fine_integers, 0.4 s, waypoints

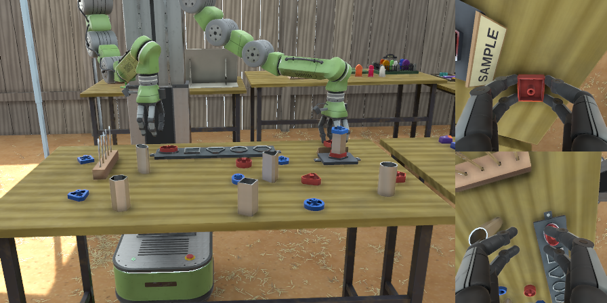R 490 51 108, 0 1 -100, -98 20 0, 43, tips 18 -29 146, 18 29 146, -18 30 146, -18 -29 147. L 386 680 21, 0 0 -100, -93 -37 0, 39, tips 18 27 146, 18 -28 146, -18 -28 146, -18 27 146. Base. Camera 1885 261 478, -95 3 -31, 3 100 -2
48983,5052,10825,-19789,24361,129,4296,1821,-2946,14603,1842,2950,14628,-1842,2958,14644,-1842,-2922,14660,38628,67982,2108,25975,-17593,17,3892,1843,2719,14593,1842,-2773,14633,-1842,-2762,14630,-1843,2735,14608,0,0,0

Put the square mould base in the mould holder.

49012,5019,10744,-19805,24349,106,8682,1821,-5878,15019,1842,5877,14942,-1842,5885,14959,-1842,-5849,14974,38626,67973,2118,25979,-17557,11,2393,1842,540,13758,1842,565,13258,-1842,571,13254,-1842,-557,13259,4,-10,-3
